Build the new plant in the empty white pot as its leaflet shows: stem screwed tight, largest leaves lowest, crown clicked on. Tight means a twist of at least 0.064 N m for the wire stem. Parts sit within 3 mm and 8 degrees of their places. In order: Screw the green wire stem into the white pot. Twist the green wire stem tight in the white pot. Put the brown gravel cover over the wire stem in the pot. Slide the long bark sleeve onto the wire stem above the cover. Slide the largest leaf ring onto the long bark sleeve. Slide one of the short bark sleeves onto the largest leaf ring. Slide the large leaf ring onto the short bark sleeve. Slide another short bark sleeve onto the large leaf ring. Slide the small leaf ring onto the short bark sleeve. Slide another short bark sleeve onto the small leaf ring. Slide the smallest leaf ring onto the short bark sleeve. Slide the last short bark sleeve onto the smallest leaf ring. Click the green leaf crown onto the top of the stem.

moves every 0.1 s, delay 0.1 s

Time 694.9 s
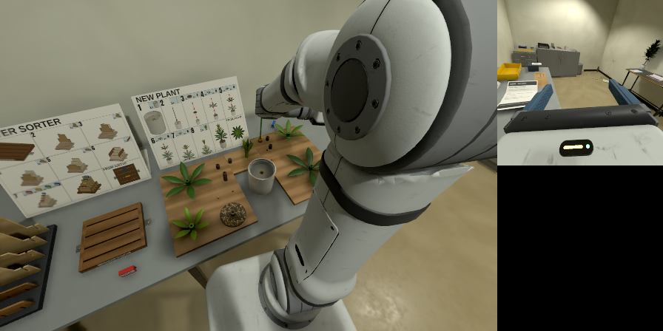C549 R569569354600507499501475403110e523515277

hold
R500498500
R500492500e500492500
R500484500e500483501
R500478500e500478500
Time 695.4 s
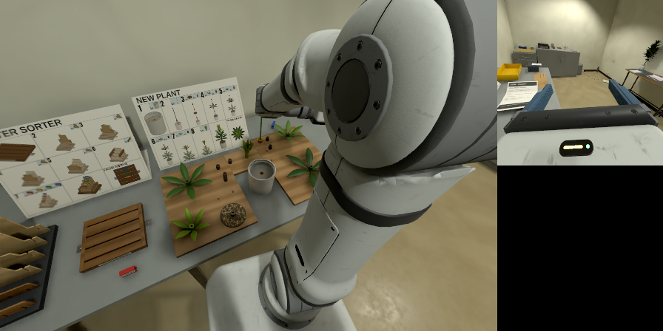C549 R569569354600507499501475403110e523516276

R500474500e500478497
R500473500e501479497
R500477500e500479499
R500481500e500479501
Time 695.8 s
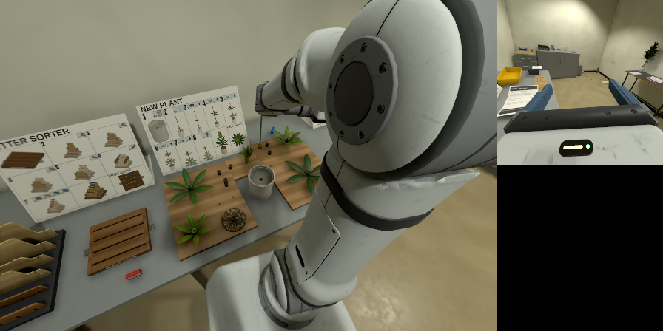C549 R569567354600507499501475403110e523516276

R500480500e500479501
R500479500e500479500
R500479500e500479500
R500480500e500479501
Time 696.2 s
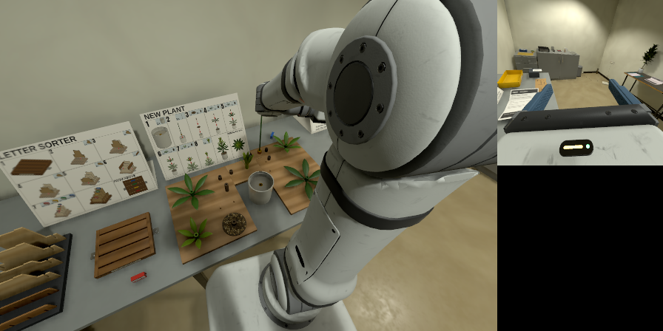C549 R569568354600507499501475403110e523516276

R500484500e500479503
R500490500e499484504
R500497500
hold
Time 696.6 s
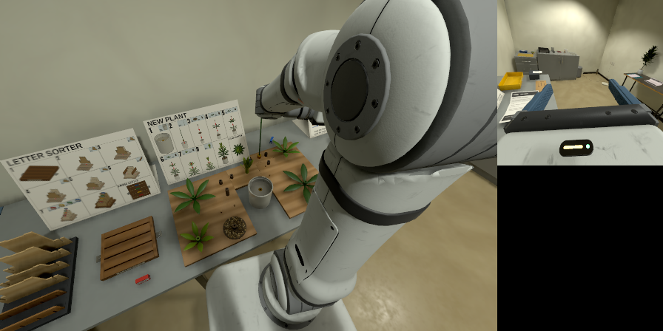C549 R569570354600507499501475403110e523515277

hold
hold
hold
B500500502
B499500506
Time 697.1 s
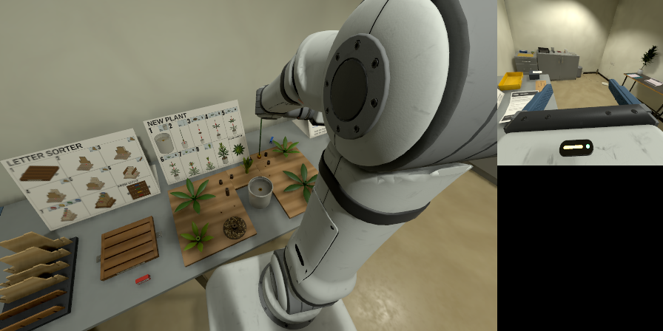C549 R569570354600507499501475403110e523515277

B499500513
B498500524
B498500534
B497500542
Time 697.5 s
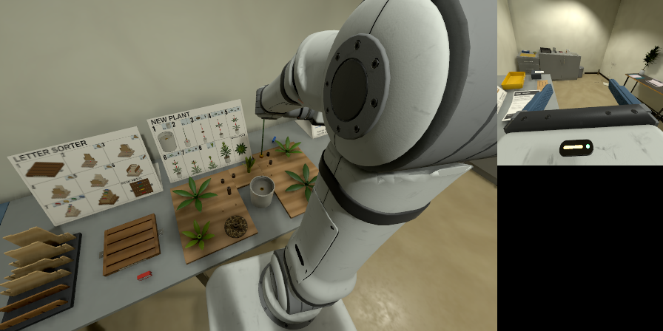C549 R569570354600507499501475403110e523515277

R499500501 B496500551
B496500561
B495501570
B495500578
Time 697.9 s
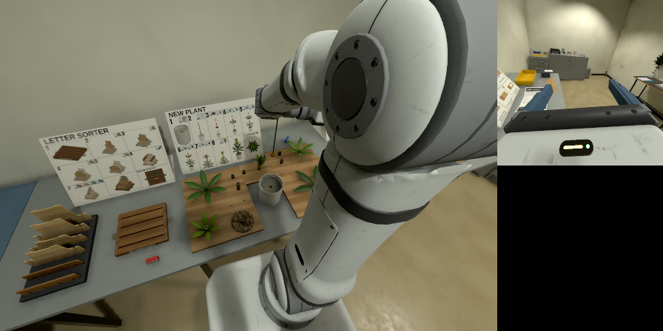C549 R569569355600507499501475403110e523515277

B495501586
B495501593
R498500501 B494501600
B492501606
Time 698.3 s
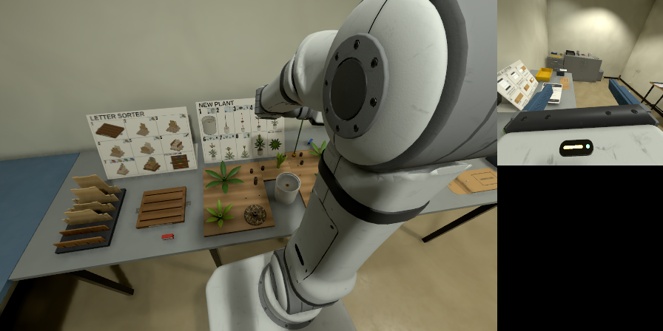C549 R569570354600506499501475403110e524515277

R501499498 B494503609
B492502615
R500500500500499500500 B490499619
B491503619
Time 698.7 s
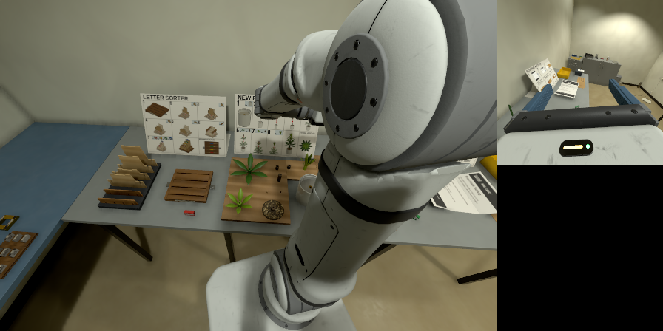C549 R569569355600507499501475403110e523515277

B492505620
B489500621
B491503625
B493507621
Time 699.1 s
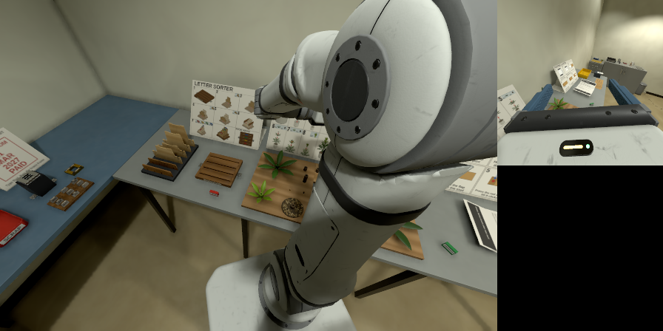C549 R568569355600507500502475403110e522515278

B490501616
B490501618
B494508609
B492504605
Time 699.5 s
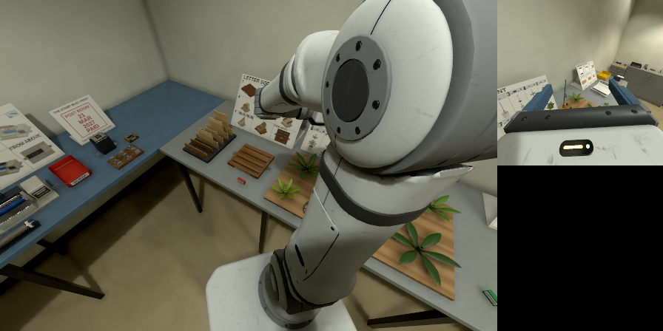C549 R568569355600507500502475403110e522515278

B492502603
R509499495 B497507595
B496506587
B493501576
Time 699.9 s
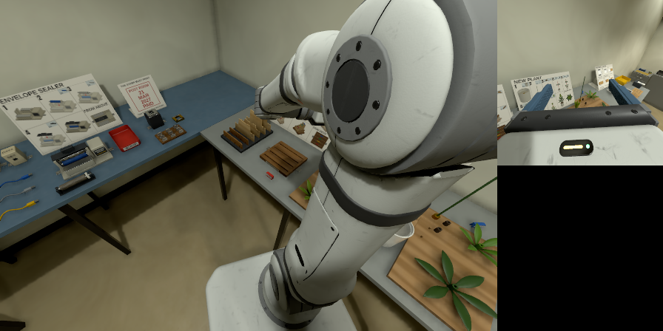C549 R569569354600506500502475403110e526515276

B493504574
B493506571
R496500502 B491504569
B495506563
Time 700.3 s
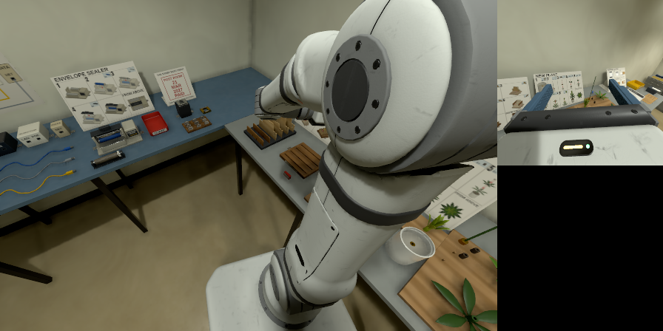C549 R569569355600506500502475403110e524515277

R499500501 B496507554
B495505542
B495505535
R502500499500501500500 B496507527
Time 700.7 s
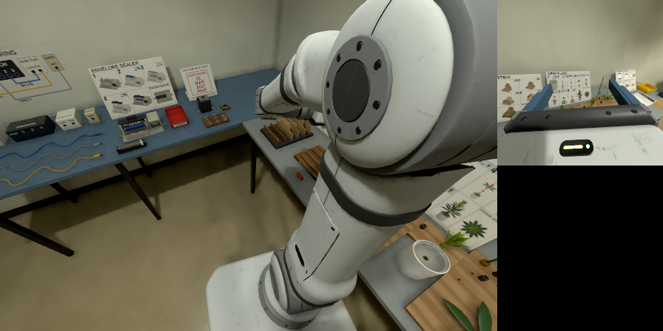C549 R569569355600507500502475403110e522515277

hold
B495506509
B489507496
B481507482
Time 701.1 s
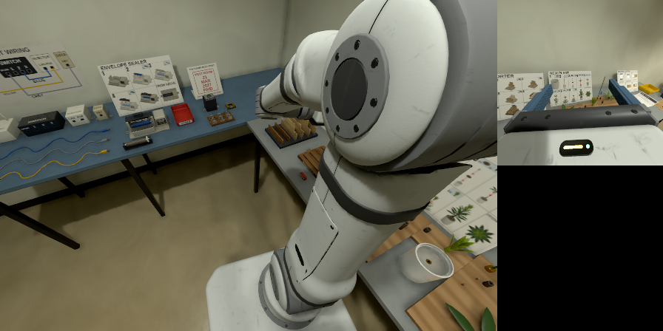C549 R569570354600507499501475403110e523515277

B474507471
R502500498 B467506462
B461506451
B456506442
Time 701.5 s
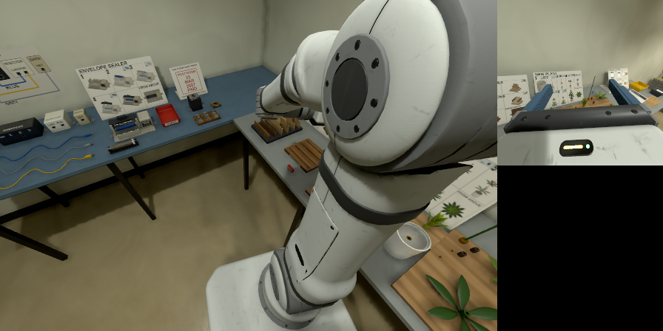C549 R569570354600507499501475403110e522515278

B451505432
R501500500 B447506423
B445506414
B444506408
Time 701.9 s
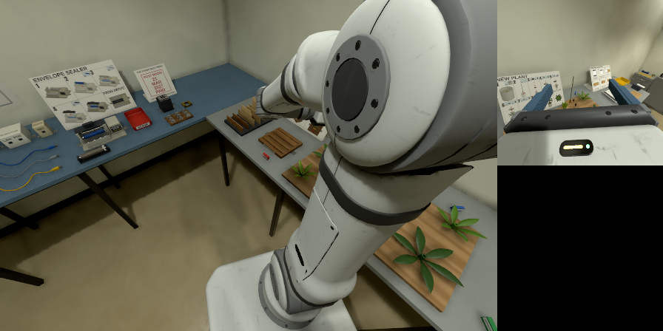C549 R570570354600507499501475403110e522515279

R501500501 B444506405
B443509407
B445507412
B449506418
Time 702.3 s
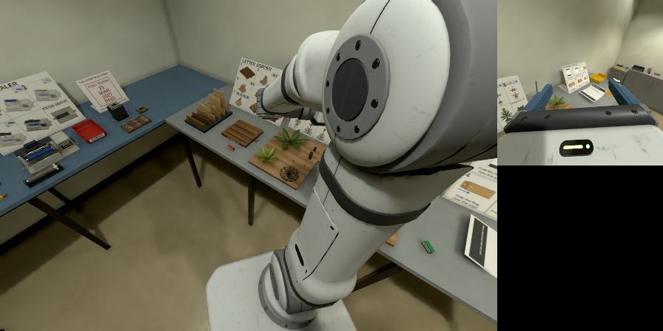C549 R570569354600506499501475403110e522515280

B450509425
R496498495 B455509435
B464504447
B469507459
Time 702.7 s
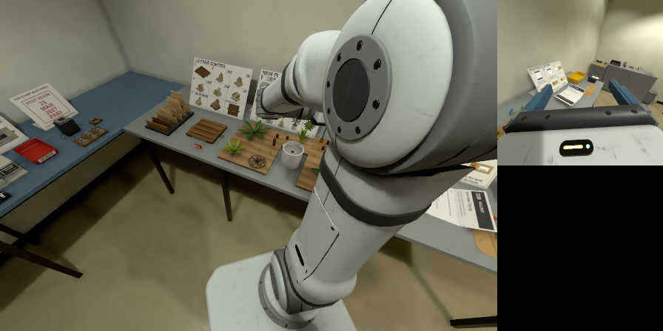C549 R570569354600506499501475403110e522515279

R496499499 B475509476
B484507486
B492508495
R499501503 B500508497
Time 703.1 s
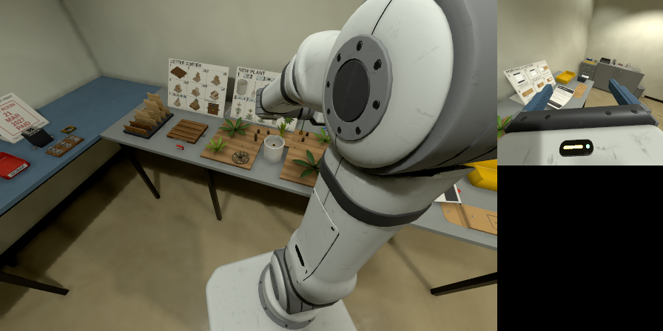C549 R569570354600507499501475403110e522515277

B511508488
B522508472
R500501503 B533506448
B540504424
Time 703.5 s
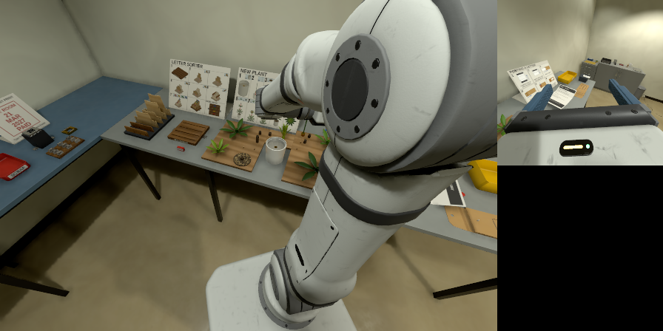C549 R569569354600507499501475403110e523515275

R502500500 B545502407
B547500397
R501500500500501500500 B547498394
B543498397
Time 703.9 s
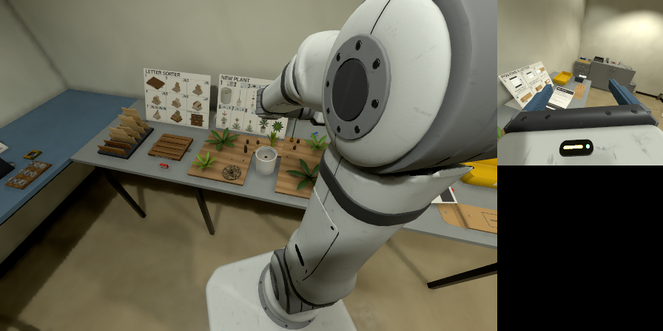C549 R570569354600507499501475403110e523515274

B534497410
B523495430
B512493459
R500500499500499500500
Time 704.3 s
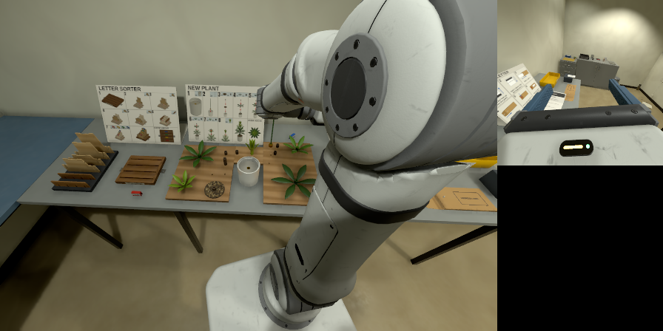C549 R570570354600507498500475403110e523515276

R499499498
R499499499
hold
hold
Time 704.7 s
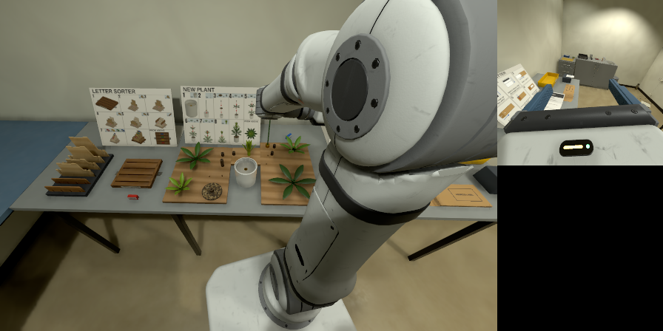C549 R569569354600507499501475403110e523515277

hold
hold
hold
hold
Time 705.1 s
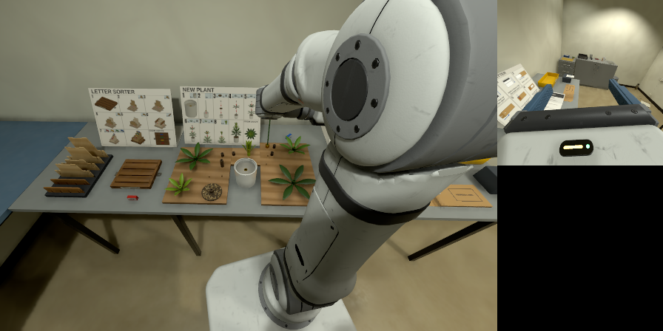C549 R569569354600507499501475403110e523515277

hold
R495498505501500504460 B500500500
R488497512501499509460
R480497521501499513460
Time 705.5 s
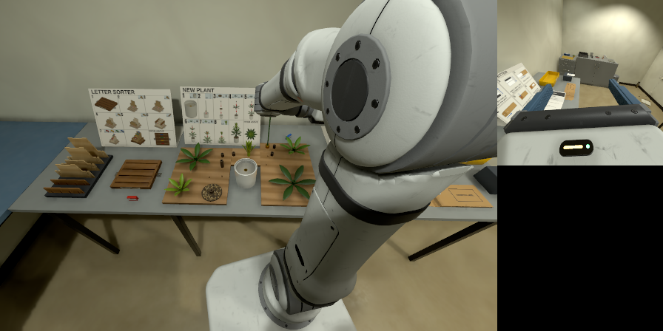C549 R568569356599510499502476403110e523515277

R475497525502498517500
R471497533502497519460
R469496539501497518460
R468496543501497518460
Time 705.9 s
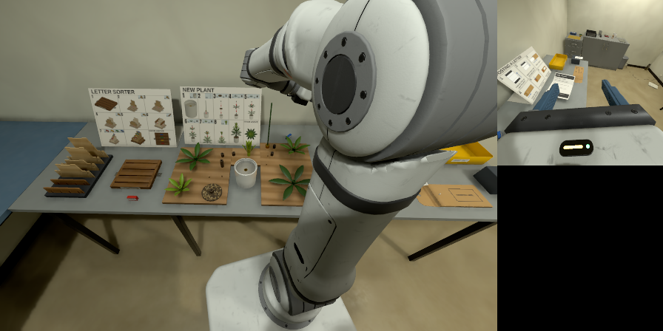C549 R557568368594534502510479403079e522515280

R468496545500496518462
R469499546500496518500
R471502548499496518500
R473507549499496518500
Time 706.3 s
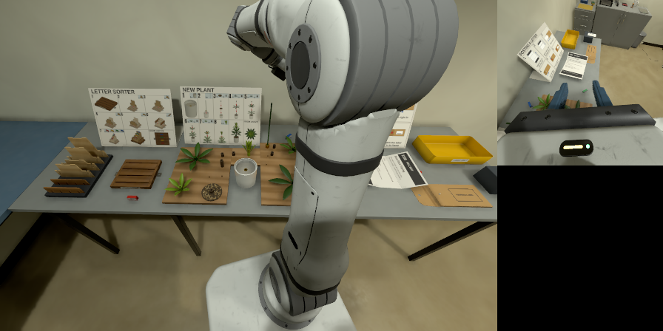C549 R544567387582557506519483403043e519517292

R475511550498495518500
R478515549497495518500
R481520548496495518500
R485525546496494518500
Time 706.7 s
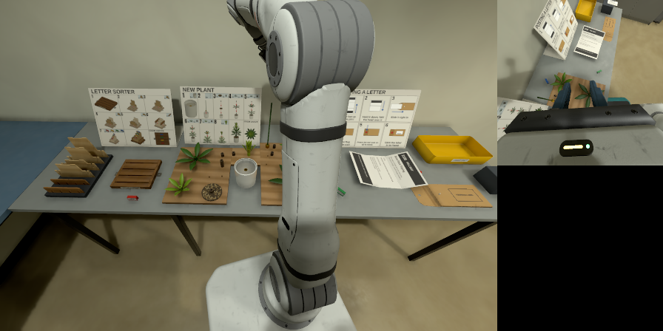C549 R533572408563577508529486405036e515523309

R488529544496494517500
R491533540495494517500
R493537537494494517500
R494540534495493517500
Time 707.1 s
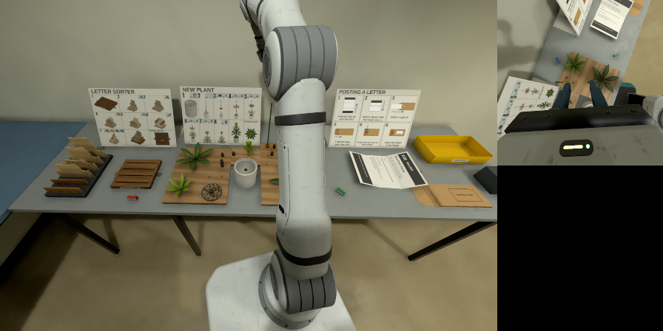C549 R528585426541591507540488409036e516532327

R495541531495493517500
R496540527495493517500
R496540524496493516500
R495534519497493515500
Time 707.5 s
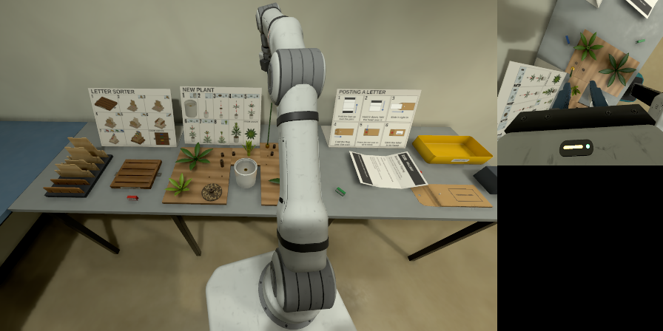C549 R526602438517599502552493415036e519544342

R495527513498494512500
R496517508499496508500
R498510504500498505500
R499504502500499503500
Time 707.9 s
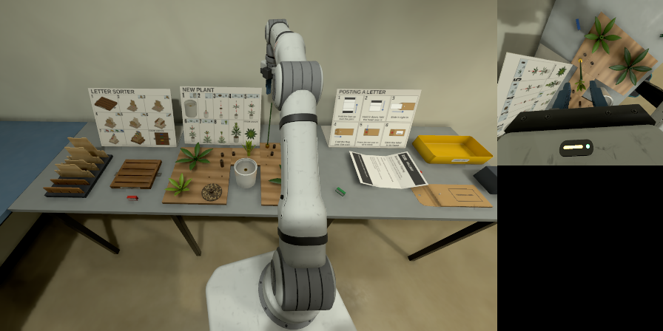C549 R524612443502600500558499419036e522552349

hold
hold
hold
hold
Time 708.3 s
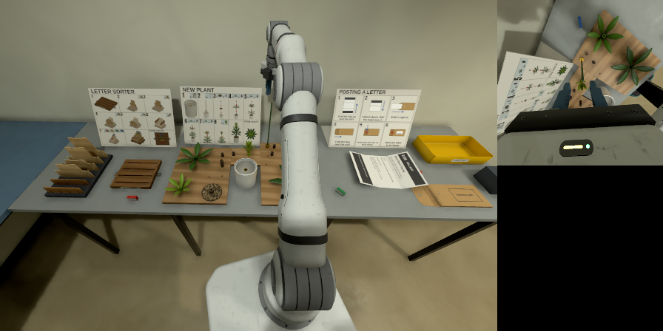C549 R524613444500600500559500419036e523553350

hold
hold
R501506498500500500484
R501514497
R502521497
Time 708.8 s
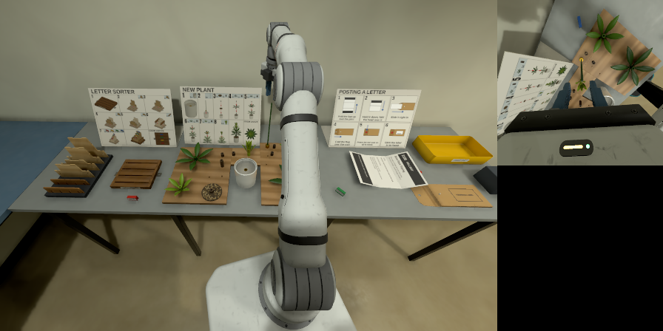C549 R524614443500600500559500419033e523553350

R502525497
R501526498
R500525499
R500519500
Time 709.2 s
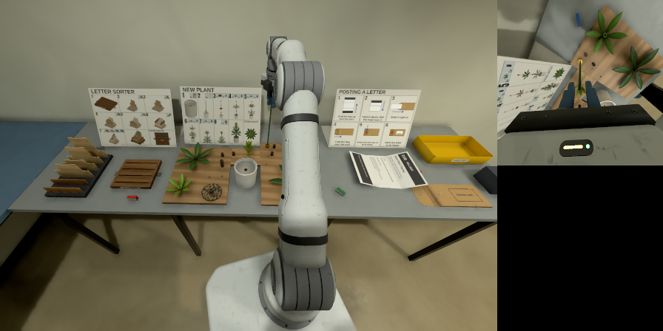C549 R524625443500600500559500419020e523552350

R500512500
hold
R500501500
hold
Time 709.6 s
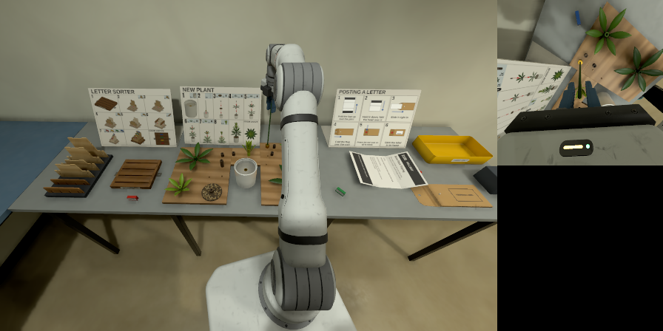C549 R524629443500600500559500419020e523553350

R500500500500500500480
hold
hold
hold
hold
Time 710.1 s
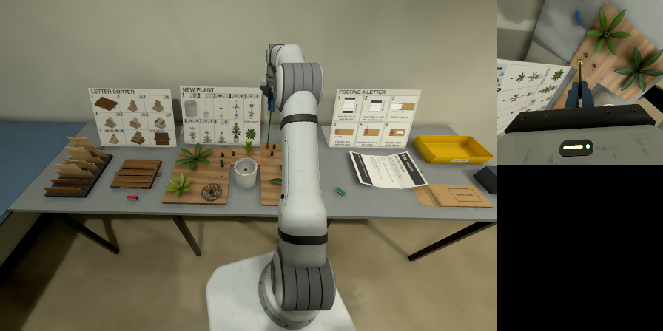C549 R524629443500600500559500419006e523553350

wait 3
R500493499500499500500
R500485499500498500500
R498474496500494500500
R495467491500490500500
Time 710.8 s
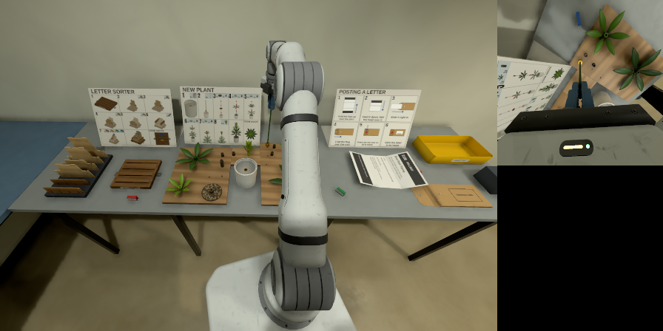C549 R524625442500600500561500421005e523553350

R491463483500487500500
R488462475500485500500
R484466468500484500500
R482471465500484500500
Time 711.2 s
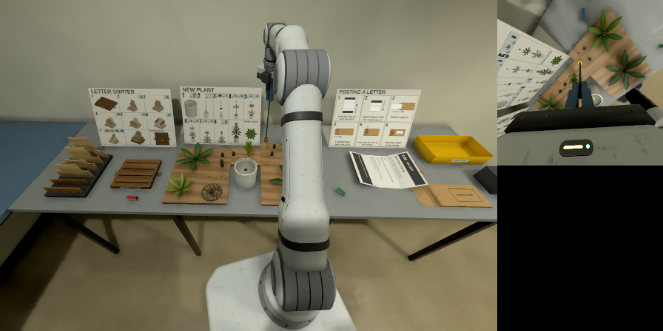C549 R520610434500600500575500434005e522545343

R480477462500484500500
R479481460500485500500
R478485459500485500500
R478488458499484500500
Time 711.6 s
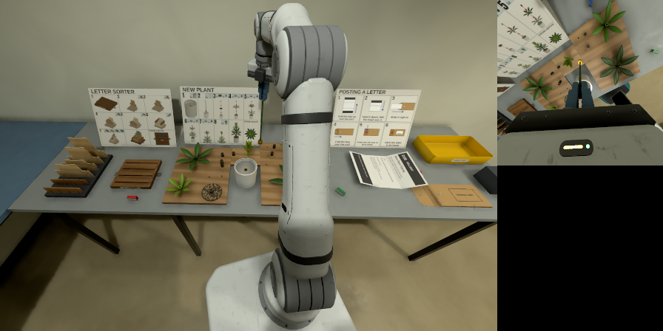C549 R511601418500600501588500453005e519532327

R478492457499484500500
R478497457500484500500
R478503458500485500500
R479510460499485500500
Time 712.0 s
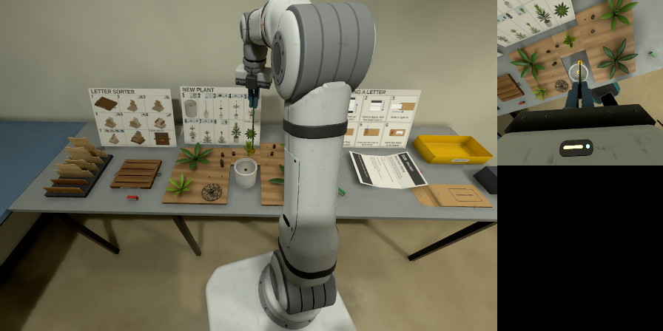C549 R501599400500600501597500476005e517523311

R484517469499486501500
R489521478500489501500
R494517489500493500500
R498511496499496500500
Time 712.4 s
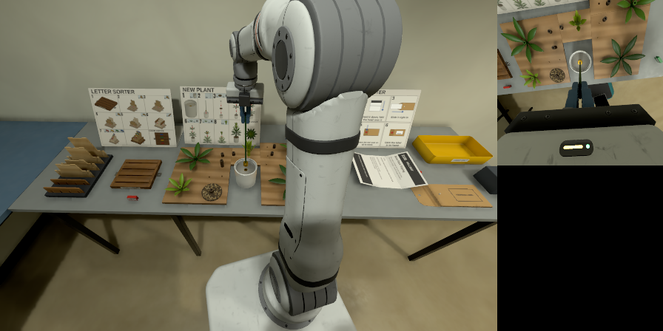C549 R495606388500600501600500494005e516520301

R499505499499498500500
R500502500500499500500
R500500500
hold
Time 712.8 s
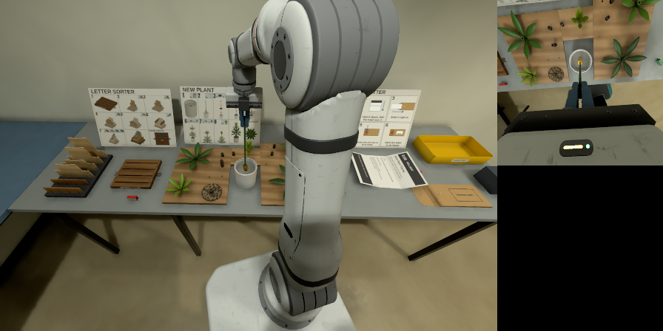C549 R495608388500600500600500497005e516520302

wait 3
R501501500
R501503501
R501504501
R501504501
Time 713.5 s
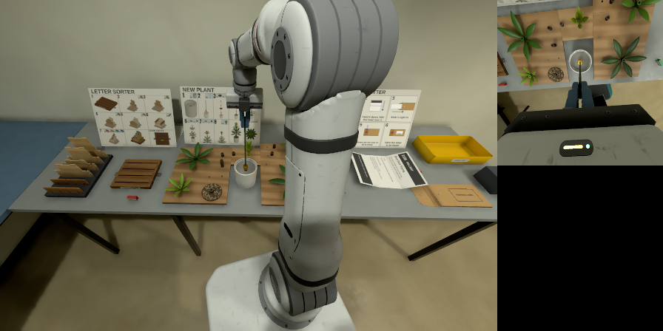C549 R495609388500600500600500496005e516520302

R501504500
R500504500
R500503500
R500503500
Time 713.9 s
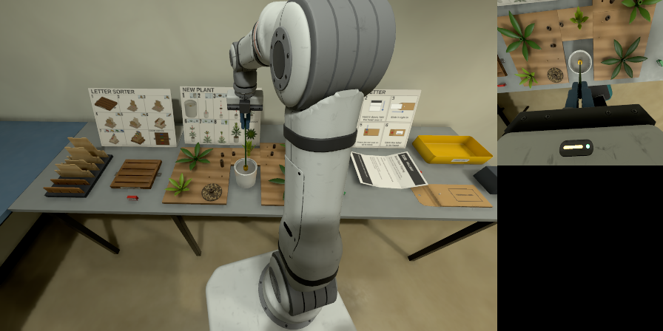C549 R495611389500600500600500496005e516520303

R500503500
R500499500
hold
hold
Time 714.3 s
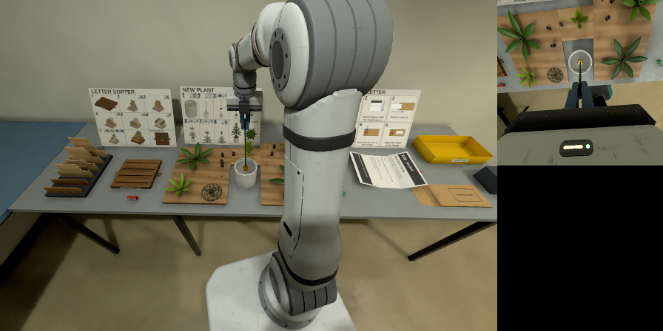C549 R495611389500600500600500496005e516520303

hold
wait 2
R501499499500522500500
R501499499500545500500
R501499500500555500500
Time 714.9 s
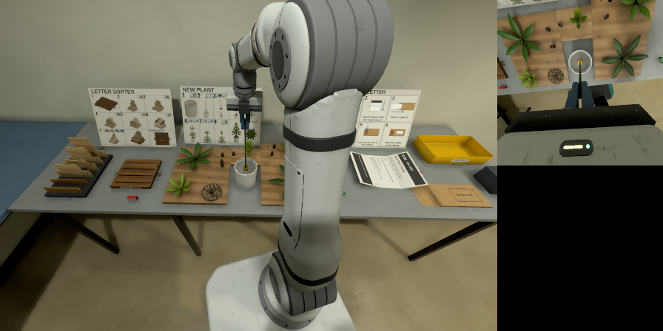C549 R495611388500600500599500485005e516520303

R500499500500556500500
R500500500500556500500
R500499499500555500500
R501499500500555500500
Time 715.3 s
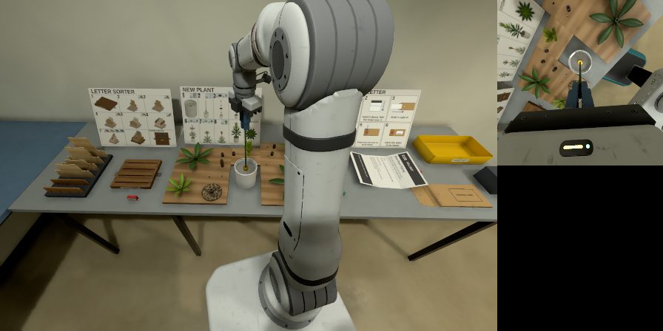C549 R495611388500600500557500418005e516520303

R501500500500556500500
R501500500500556500500
R500499499500556500500
R500500499500556500500
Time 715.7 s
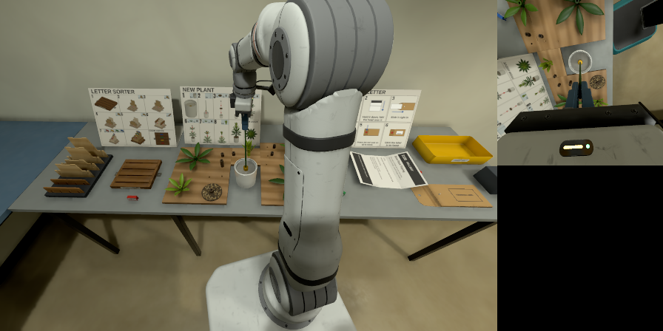C549 R495611389500600500479500402005e516520303

R500500499500556500500
R501500500500556500500
R501500500500555500500
R501500500500555500500
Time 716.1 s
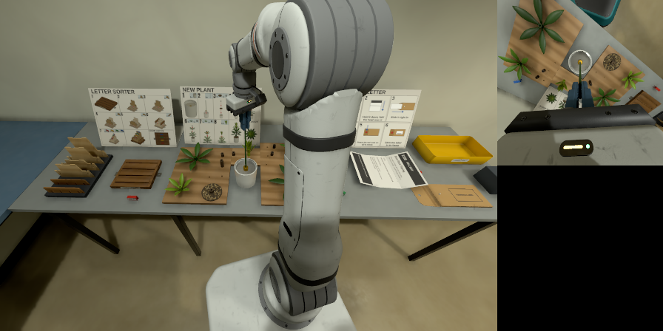C549 R495611388500600500414500449005e516520303

R500499499500556500500
R500500499500556500500
R500500500500556500500
R501500500500556500500
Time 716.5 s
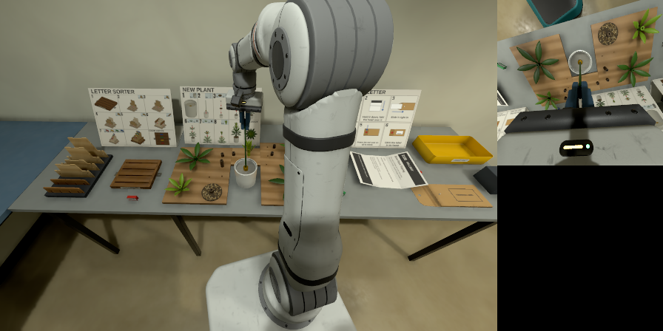C549 R495611388500600500404500527005e516520303

R501500500500556500500
R501499499500555500500
R500499499500555500500
R500499500500556500500
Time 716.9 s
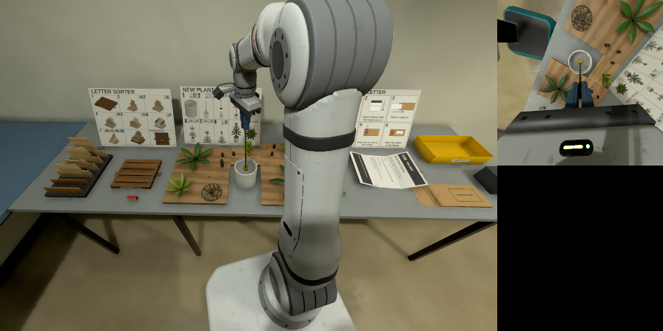C549 R495611388500600500454500589005e516520303

R500500500500556500500
R501499500500556500500
R501499499500556500500
R500499499500556500500
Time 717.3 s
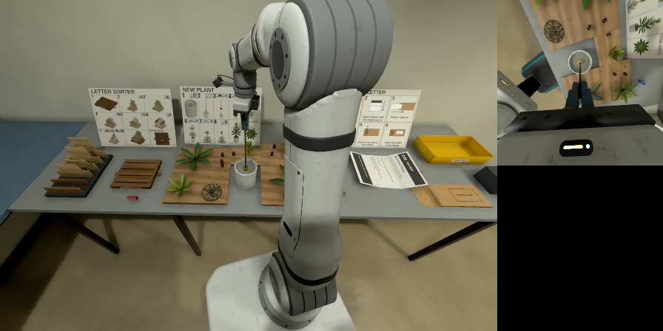C549 R495611388500600500533500594005e516520303

R500500499500552500510
R500500500500533500508
hold
hold
